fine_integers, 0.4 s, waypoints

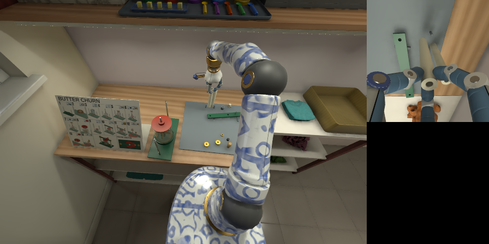R 639 36 196, 14 -11 -98, 91 -37 17, 14, tips 0 -14 145, 13 8 145, -13 7 145. Base. Camera 13 156 737, 58 4 -81, 7 -100 0
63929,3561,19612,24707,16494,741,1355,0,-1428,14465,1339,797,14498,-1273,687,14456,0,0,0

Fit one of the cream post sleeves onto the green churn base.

56604,11537,23109,20439,22015,1183,0,0,168,13562,-954,-511,12907,896,-502,12985,-4,5,0
